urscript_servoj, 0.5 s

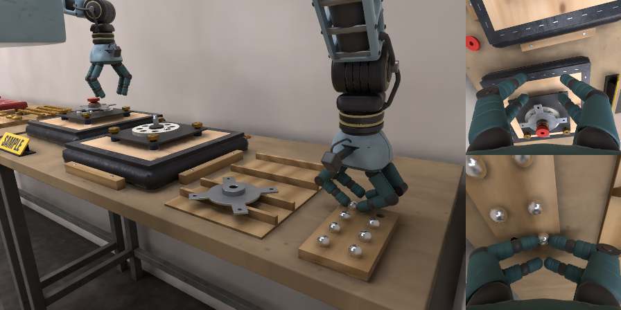R joints 47 97 -89 99 85 -40 -75, 324 -534 9, 14 -2 -99, 17 99 0, 12, tips 19 -14 109, 19 14 109, -19 8 109, -19 -9 109. L joints 100 61 -112 121 -93 76 -133, 402 224 150, 0 0 -100, -98 21 0, 49, tips 18 33 131, 19 -33 131, -19 -33 131, -19 33 131. Torso joints 740. Base. Camera -182 -669 255, 76 58 -30, 60 -80 -3
servoj([0.8232, 1.6947, -1.5567, 1.7317, 1.4902, -0.7012, -1.3132]) # right
rq_move(227) # right
set_thumb([0.019, -0.014, 0.109]) # right
set_index([0.019, 0.014, 0.109]) # right
set_middle([-0.019, 0.008, 0.109]) # right
set_ring([-0.019, -0.009, 0.109]) # right
servoj([1.7444, 1.0676, -1.9520, 2.1115, -1.6209, 1.3303, -2.3189]) # left
rq_move(143) # left
set_thumb([0.018, 0.033, 0.131]) # left
set_index([0.019, -0.033, 0.131]) # left
set_middle([-0.019, -0.033, 0.131]) # left
set_ring([-0.019, 0.033, 0.131]) # left
set_torso([0.740])
set_base([0.000, 0.000, 0.0000])

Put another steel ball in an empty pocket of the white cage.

servoj([0.8232, 1.7006, -1.5557, 1.7404, 1.4868, -0.6999, -1.3089]) # right
rq_move(255) # right
set_thumb([0.019, -0.009, 0.106]) # right
set_index([0.019, 0.007, 0.105]) # right
set_middle([-0.019, 0.002, 0.104]) # right
set_ring([-0.019, -0.002, 0.104]) # right
set_middle([-0.019, -0.033, 0.132]) # left
set_ring([-0.019, 0.032, 0.132]) # left
